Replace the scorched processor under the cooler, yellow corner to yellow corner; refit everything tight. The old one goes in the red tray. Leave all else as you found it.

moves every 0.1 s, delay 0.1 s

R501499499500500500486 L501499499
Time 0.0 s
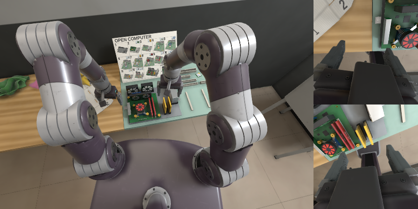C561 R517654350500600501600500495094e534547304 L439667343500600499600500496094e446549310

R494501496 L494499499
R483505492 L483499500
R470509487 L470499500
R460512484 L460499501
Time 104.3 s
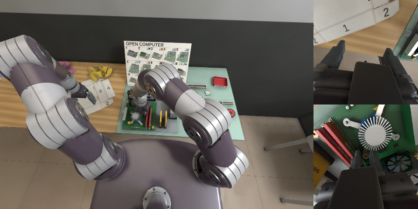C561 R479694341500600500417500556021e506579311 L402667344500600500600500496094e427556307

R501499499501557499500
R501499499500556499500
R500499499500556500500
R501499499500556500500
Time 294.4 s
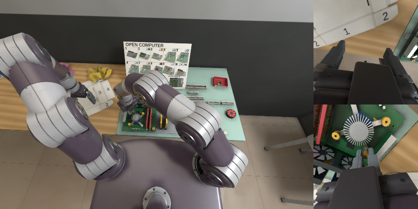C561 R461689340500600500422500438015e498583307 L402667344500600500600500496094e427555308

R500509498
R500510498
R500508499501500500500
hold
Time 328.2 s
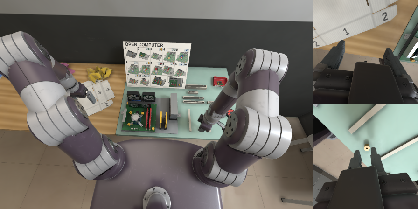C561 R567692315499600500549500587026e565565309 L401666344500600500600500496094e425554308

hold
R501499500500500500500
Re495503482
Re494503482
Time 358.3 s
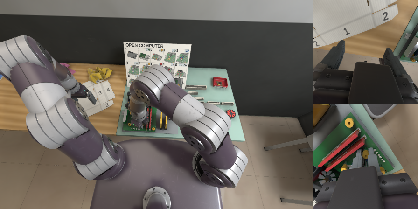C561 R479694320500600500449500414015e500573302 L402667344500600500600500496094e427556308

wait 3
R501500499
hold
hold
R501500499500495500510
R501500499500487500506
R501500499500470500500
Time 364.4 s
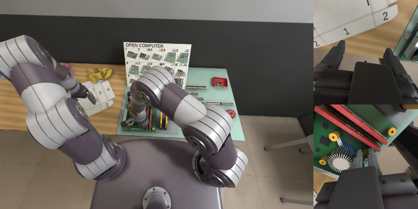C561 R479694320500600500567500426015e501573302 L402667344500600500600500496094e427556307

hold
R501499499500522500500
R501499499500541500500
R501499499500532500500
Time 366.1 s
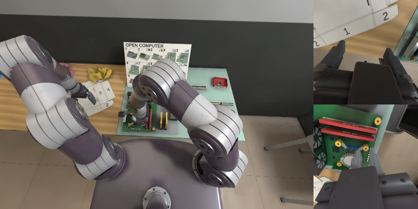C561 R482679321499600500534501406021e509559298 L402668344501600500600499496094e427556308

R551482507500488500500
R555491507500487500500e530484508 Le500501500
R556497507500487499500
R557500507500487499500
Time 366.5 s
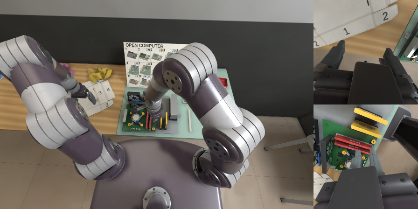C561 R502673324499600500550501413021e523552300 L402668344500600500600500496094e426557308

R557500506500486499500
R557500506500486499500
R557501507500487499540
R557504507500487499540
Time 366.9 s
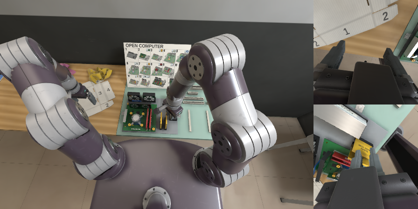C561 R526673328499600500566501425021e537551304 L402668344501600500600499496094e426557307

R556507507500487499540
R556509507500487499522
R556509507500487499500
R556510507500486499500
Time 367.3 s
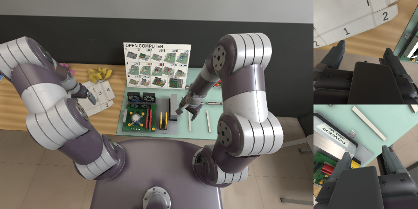C561 R549676332499600500579501439076e552554309 L402668344500600500600500496094e426557307

R556510507501486499500
R556510507501487499500
R556510507500487499500
R556511507500487499500
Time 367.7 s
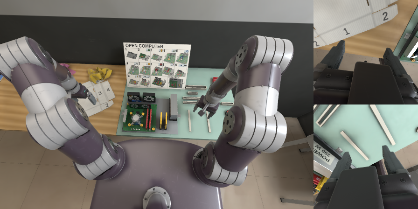C561 R572681335499600500589501455076e568559312 L402668344500600500600500496094e426557307

R556511507501487499500
R556511507501487499500
R556510508500487498500
R555510507500487498500
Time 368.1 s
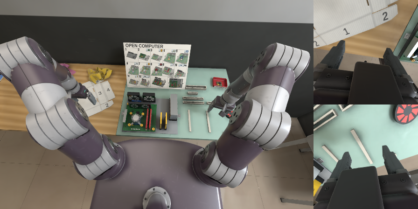C561 R593685338498600500596502471076e579564312 L401668344500600500600500496094e426557307

R554510507500487499500
R552510507500487499500
R541512505501490499500
R524515503501495499500
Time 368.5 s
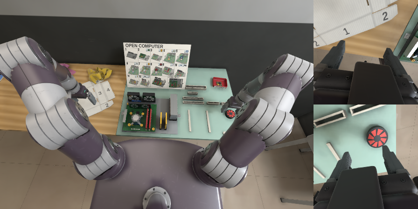C561 R618690342499600500600501491076e594576312 L401668344500600500600500496094e426557307

R511513501500498499500
hold
R500501499
hold
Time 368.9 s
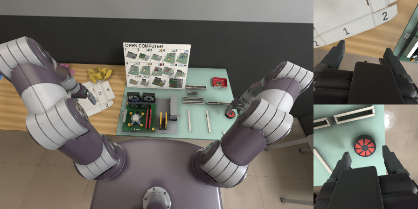C561 R622694343500600500600500495076e596579313 L401668344500600500600500496094e426557307

hold
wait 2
R499499499
hold
hold
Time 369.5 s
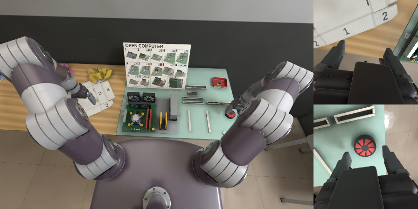C561 R622694343500600500600500495076e596579313 L401668344500600500600500496094e426557307

hold
R500510500
R499520501
R499523501
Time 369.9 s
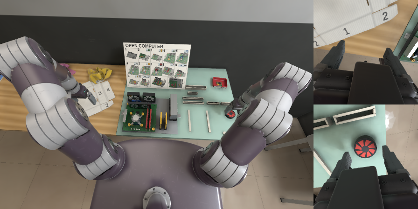C561 R622697343500600500600500494076e597581313 L401668344500600500600500496094e426557307

R500519500
R500510499
hold
hold
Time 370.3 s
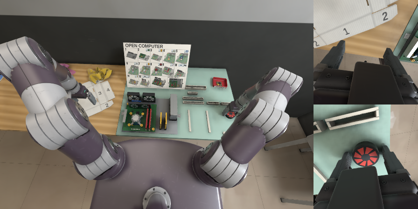C561 R621704343500600500600500495076e598587315 L401668344500600500600500496094e426557307

R500499499501500500460
R500499499501500500460
R500499499500500500460
R500499499500500500490
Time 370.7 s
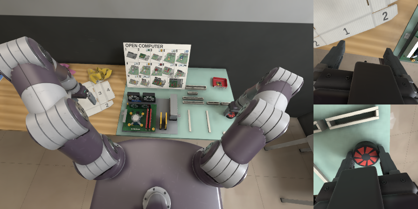C561 R622704343500600500600500495058e598587315 L401668344500600500600500496094e426557307

R500499499500500500490
R499499499500500500490
hold
hold
hold
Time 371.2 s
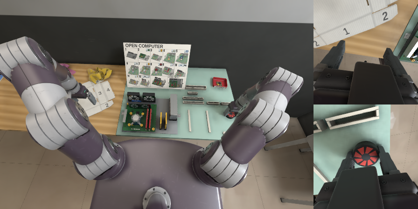C561 R621704343500600500600500495058e598587315 L401668344500600500600500496094e426557307

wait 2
R500487499
R496475499
R479472497
R461476496
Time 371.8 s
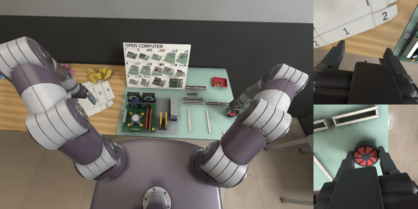C561 R620697343500600501600500494058e596583314 L401668344500600500600500496094e426557307

R451481495
R447484495
R446486495
R447487494
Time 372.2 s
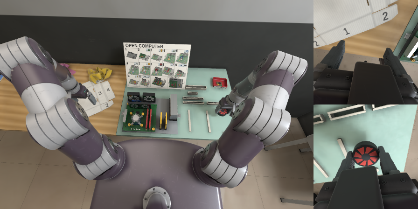C561 R599690341501600500600499494058e585571314 L401668344500600500600500496094e426557307

R447487494
R447487494
R446487494499499501500
R446486495
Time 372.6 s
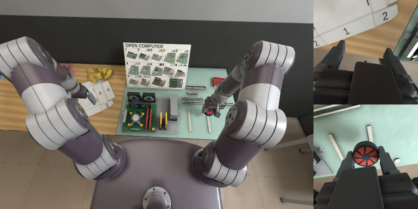C561 R577684339501600500600499495058e570563314 L401668344500600500600500496094e426557307

R446486495
R447487495500500501500
R447487494
R447487494
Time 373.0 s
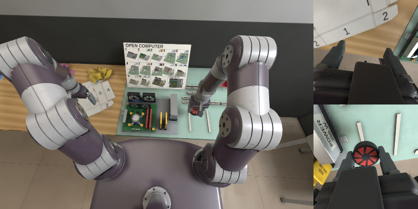C561 R551678337501600500600499495058e551556311 L402668344500600500600500496094e426557307

R447488495500500501500
R447489496
R446491495
R445494495
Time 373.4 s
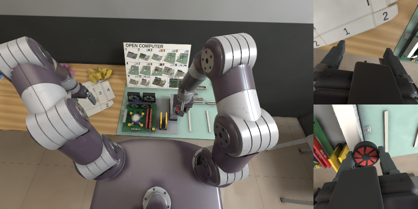C561 R528673335501600500600499495058e536553306 L402668344500600500600500496094e426557307

R446498495
R446499495
R445500495
R445501495
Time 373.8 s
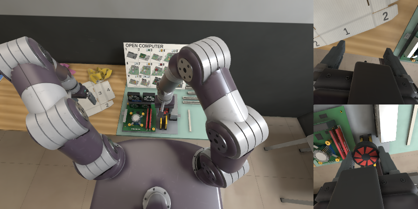C561 R505673333501600500600499495058e523555304 L402668344500600500600500496094e426557307

R445504495
R446507495
R447511496
R451514496
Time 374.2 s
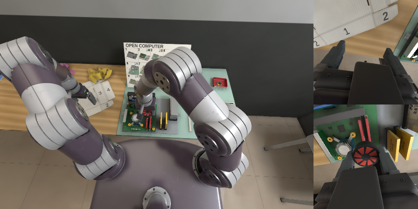C561 R482676331501600500600499495058e510562302 L402668344500600500600500496094e427557307

R461515496
R473513497
R486512498
R496511499
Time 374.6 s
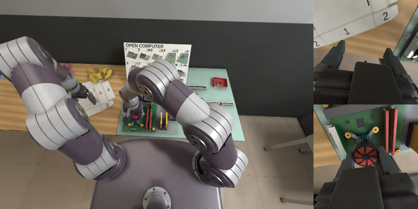C561 R470681330500600500600500495058e503568302 L402668344500600500600500496094e427557307

hold
hold
R501500499
hold
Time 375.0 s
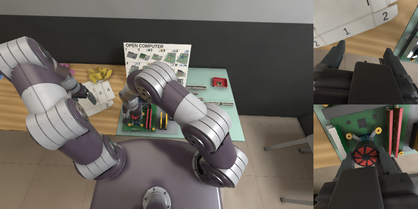C561 R469684330500600500600500495058e501570303 L402668344500600500600500496094e427557307

hold
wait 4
R501504498
R501509497
R501510498
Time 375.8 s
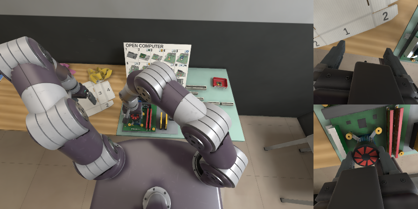C561 R470685330500600500600500495058e501571303 L402668344500600500600500496094e427557307

R501507499
R501506499
R501504499
R501505499
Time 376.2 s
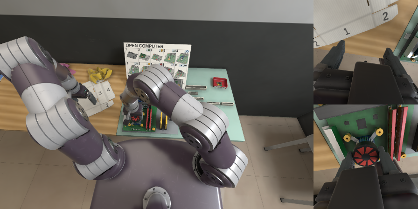C561 R470688330500600500600500495058e500574304 L402668344500600500600500496094e427557307

R501507499
R501509499500499499500
R501511499
R501512499
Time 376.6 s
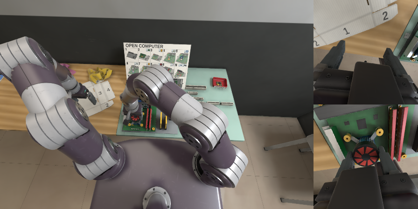C561 R469689331500600500600500496058e499574305 L402668345500600500600500496094e426557308

R501513499500500500500
hold
hold
hold
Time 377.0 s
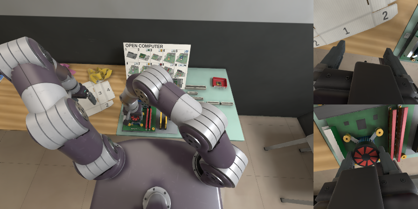C561 R469689331500600501600500496058e499574305 L401668345500600500600500496094e426557309

R501505499
R501499499
R501497499
hold
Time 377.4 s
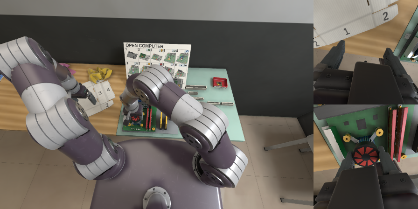C561 R470688330500600500600500496058e500574303 L402668344501600500600499496094e427557307

hold
hold
R500497499500500500518
hold
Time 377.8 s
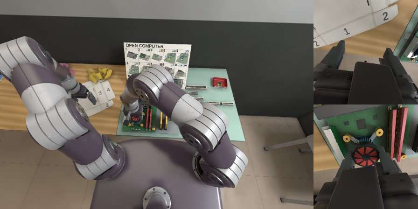C561 R470689330500600500600500496058e500574304 L402668344500600500600500496094e427557307

hold
hold
R502498499
R501488499
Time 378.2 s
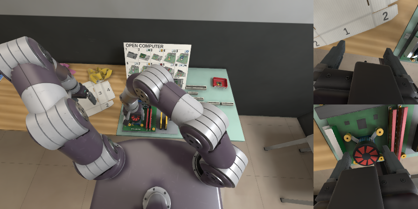C561 R469688330500600500600500496076e500573304 L402668344500600500600500496094e427557307

R502476499
R505464498
R511457498
R524460496
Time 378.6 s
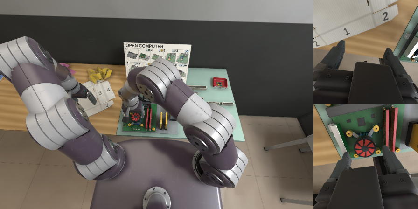C561 R471676330500600501600500496076e503567301 L402668344500600500600500496094e427557307

R536467495
R543472494
R546475493
R544477492
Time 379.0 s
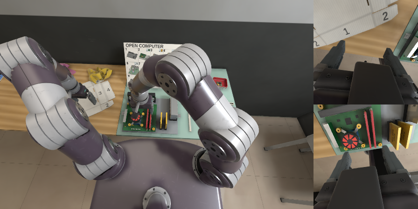C561 R485663328499600501600501496076e515553296 L402668344501600500600499496094e427557307

R540479493
R531484495
R521489496
R511494498
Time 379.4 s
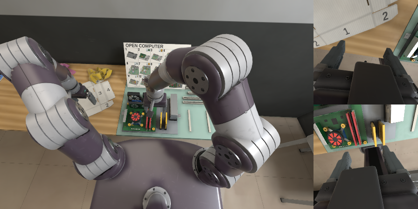C561 R501654326499600501600501496076e528543290 L402668344500600500600500496094e426557308

hold
hold
hold
hold
